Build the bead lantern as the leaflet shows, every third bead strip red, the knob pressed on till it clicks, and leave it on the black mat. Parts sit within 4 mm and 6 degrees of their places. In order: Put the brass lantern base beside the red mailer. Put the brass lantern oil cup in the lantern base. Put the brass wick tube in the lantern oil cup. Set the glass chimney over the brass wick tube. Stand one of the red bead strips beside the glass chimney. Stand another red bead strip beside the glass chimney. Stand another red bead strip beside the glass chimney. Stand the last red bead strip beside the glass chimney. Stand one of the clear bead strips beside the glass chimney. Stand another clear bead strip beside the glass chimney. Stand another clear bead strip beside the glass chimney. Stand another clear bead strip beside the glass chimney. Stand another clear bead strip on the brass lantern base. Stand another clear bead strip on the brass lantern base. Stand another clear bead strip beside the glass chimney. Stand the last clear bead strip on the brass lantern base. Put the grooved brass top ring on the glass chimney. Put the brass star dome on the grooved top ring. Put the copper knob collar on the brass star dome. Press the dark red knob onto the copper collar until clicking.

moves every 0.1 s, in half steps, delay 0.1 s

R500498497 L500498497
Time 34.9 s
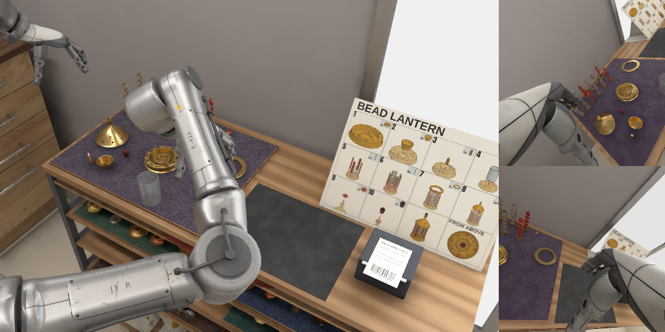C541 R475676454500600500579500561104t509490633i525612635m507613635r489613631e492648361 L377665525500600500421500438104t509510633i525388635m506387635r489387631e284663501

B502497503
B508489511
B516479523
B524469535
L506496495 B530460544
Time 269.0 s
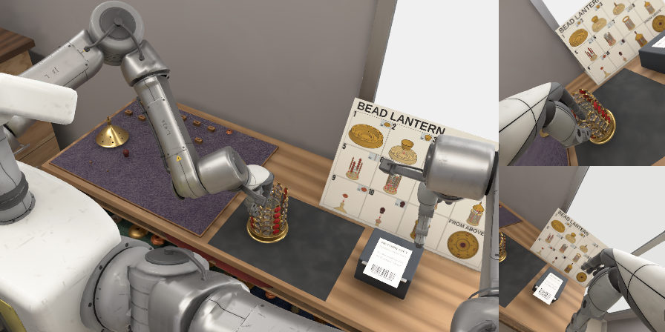C541 R580653395500600500549500587104t509490633i525612635m506613635r489613631e545600289 L509706447502600503446504416007t516466634i517432636m507454576r490456570e433609471

L497464499m500500502
L498456501m500499502
L498460501
L496476501m500499502
hold
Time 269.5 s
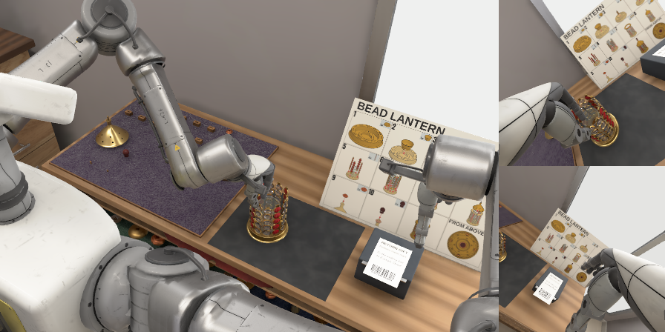C541 R580653395500600500549500587104t509490633i525612635m506613635r489613631e545600289 L509698447502600503446504416008t516466634i517432636m507453579r489456571e432603470

hold
L497498499
Lt500502501i500498501m500500501
Lt498512502i500486502m499499514
Lt495527502i504471502m498487536
Lt494537499i506468500m497459549
Lt495532497i505471497m500437538
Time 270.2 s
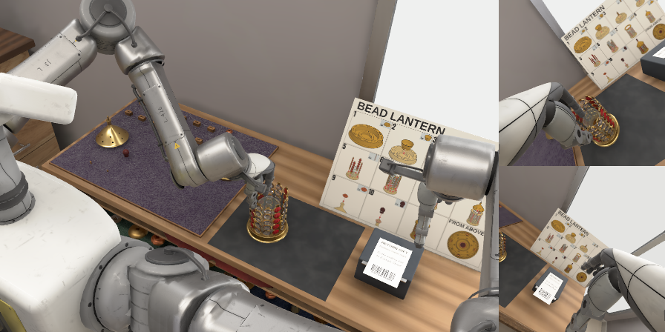C541 R580653395500600500549500587104t509490633i525612635m506613635r489613631e545600289 L509697447502600504446504416028t514478636i517417638m506452597r489456571e431602470

Li506483497m502455518
Lm502474502
Lm501490499
Lt500499501m500499500
L497486503500504500500t501494501i500502500m500507500
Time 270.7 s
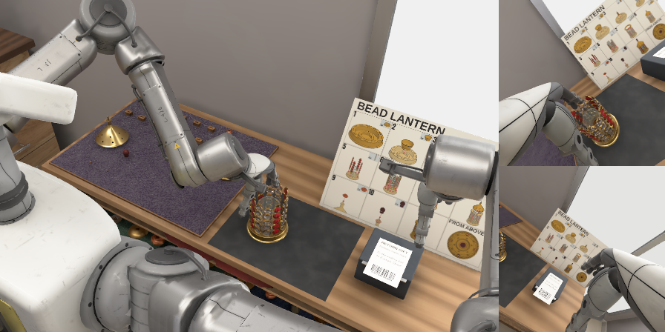C541 R580653395500600500549500587104t509490633i525612635m506613635r489613631e545600289 L509697447502600504446504416104t509510633i526389635m506390635r489456571e431602470

L495468510500508500500t501491501i500506500m500512500
L490464535500526500500t502490500i500508500m500512500e452478526
L483478563498550501500t501493500i500507499m500511500e418492552
L479494585498566501500i500507499m500511500e396510568
L477504596498572501500t501498498i500508499m500511500e394516562
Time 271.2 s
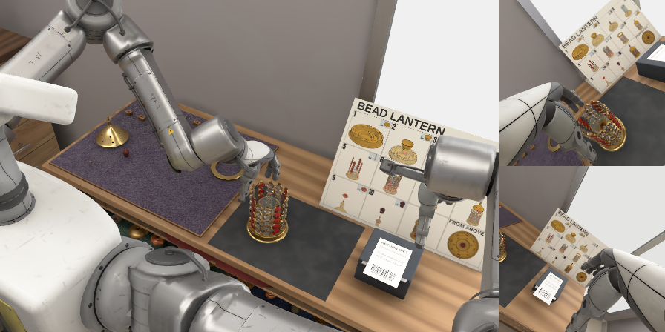C541 R580653394500600500549500587104t509490633i525612635m506613635r489613631e545600289 L508692454502600503431504428081t511498635i525398636m506404635r489456571e422598476

L478514598498574501500t501494500i500510500m500511500
L478526594498574501500t501491500i500510500m500511500
L479546591498574501500t502490500i500511500m500511500
L480564593498574501500t502489500i500511500m500510500
L481576595500574500500t502489500i500511500m500505500e573490467
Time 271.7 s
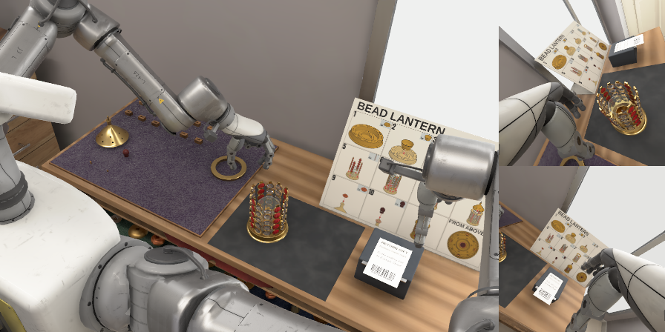C541 R580653395500600500549500587104t509490633i525612635m506613635r489613631e544600289 L503698478501600501401501484056t512490634i525413635m506422635r489456571e402601486

L483576596499572498500t502489500i500511500m500505500e598516464
L483568583500562500500t502490500i500510500e577558485
L483556563501550502500t502490500i500505500e540582508
L484540541501534502500t499500500i500501500e514576516
L487524525500520500500t500494499i500504499m500504499r500500499e508554512
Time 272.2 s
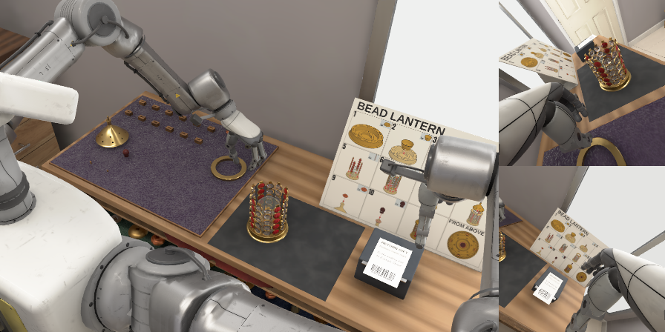C541 R580653395500600500549500587104t509490633i525612635m506613635r489613631e544600289 L499716499501600500409500541028t515473634i526429635m506430635r489456571e417609482

L493512511500510500500t500500501i500501500m501500500r500501500e508534506
Lt501496500i500501500r500500501
Lt500497500i500501500m500501500r500500501
Lt501488497i499506499m499505498r500499498
L498498501t500498500i500501500m500501500r500500499
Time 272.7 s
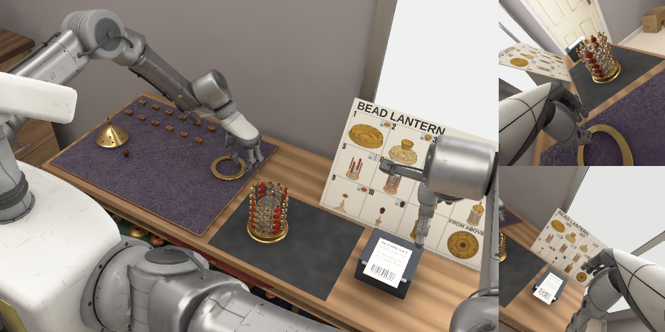C541 R580653394500600500549500587104t509490633i525612635m506613635r489613631e544600289 L498720503500600500413500550023t515470634i526431635m507431635r489457572e418616484

Lt500502501i500498501m500497501
Lr500500501
Lr500500501
Li500499500
L496510499
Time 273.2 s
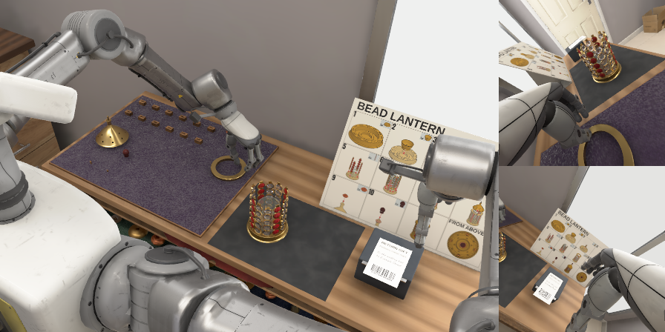C541 R580653395500600500549500587104t509490633i525612635m506613635r489613631e544600289 L498720503500600500413500550022t515468634i525431636m507430635r489456571e418616484

L496528501e497538509
L498536501e497548511
L500532500e499544509
L511518490e505534503
L530508477e513530496
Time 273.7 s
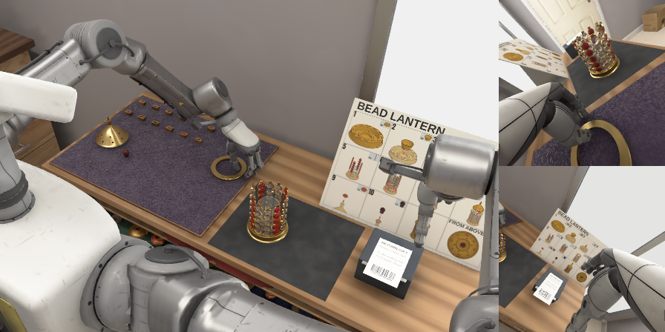C541 R580653395500600500549500587104t509490633i525612635m506613635r489613631e544600289 L498727503500600500413500550022t515469634i525430636m507430635r489456571e417623486

L545498470e524528490
L552498466e528534489
L545500470t500497499e526534489
L535502478e520528489
L517504488e511524494
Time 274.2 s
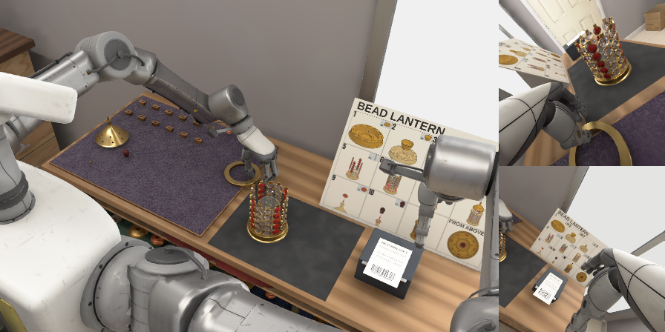C541 R580653395500600500549500587104t509490633i525612635m506613635r489613631e544600289 L510728496500600500413500550023t515470634i525430636m507430635r489456571e422629484

L503508495t500497500e502522499
L496506499e499522503
Le502512499
hold
L497498499
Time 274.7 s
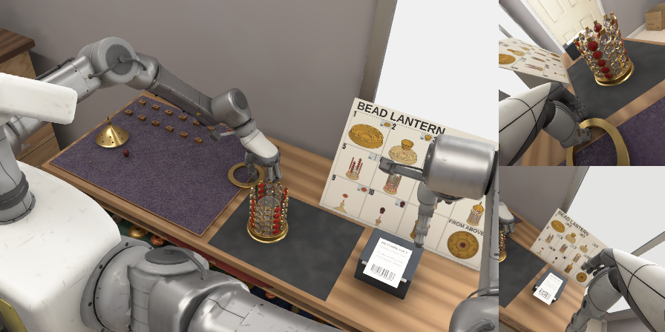C541 R580653395500600500549500587104t509490633i525612635m506613635r489613631e544601289 L511729496500600500413500550021t516467634i525430636m507430635r489456571e422633484

Lt500500499
Lt500499500i500501500m500501500
Li500505500m500504500
Lt500501500i500506500m500505500
Lt500501500i500506500m500505500
Li500506500m500505500
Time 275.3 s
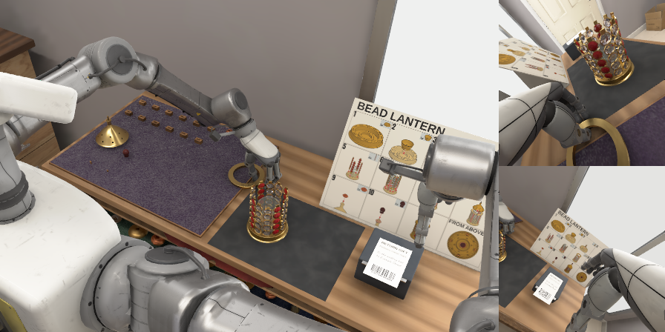C541 R580653395500600500549500587104t509490633i525612635m506613635r489613631e544600289 L511729496500600500413500550018t516467634i525434636m507433636r489456571e422632484

Li500506500m500505500
Li500506500m500506500
Lm500506500
Li500501499m500506500
Lt501489498i499506498m500503498r500500499
